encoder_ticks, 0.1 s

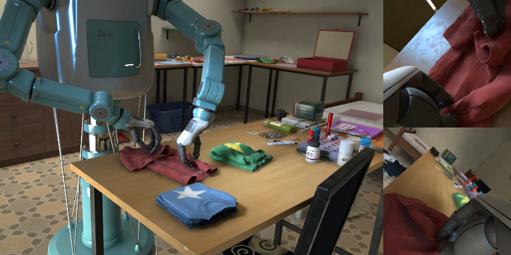R joints 37 35 -78 97 64 -23 -29, 348 -6 37, 7 28 -96, 23 93 28, 0, tips 14 43 122, 22 55 125, 4 56 125. L joints 74 7 -113 49 110 -45 -59, 497 56 29, 2 29 -96, 4 96 29, 0, tips 15 -42 122, 22 -56 125, 4 -56 124. Torso joints 362. Base. Camera 1267 -648 440, -71 64 -28, 66 75 4
2473,2442,1156,3151,2779,1787,1718,0,14,43,122,22,55,125,4,56,125,2892,2124,767,2604,3299,1531,1378,0,15,-42,122,22,-56,125,4,-56,124,362,0,0,2048

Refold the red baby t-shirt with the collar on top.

2474,2432,1173,3162,2720,1726,1778,19,16,26,124,21,65,125,5,64,125,2885,2135,785,2606,3309,1536,1355,20,15,-26,125,20,-65,125,4,-65,125,362,0,0,2048
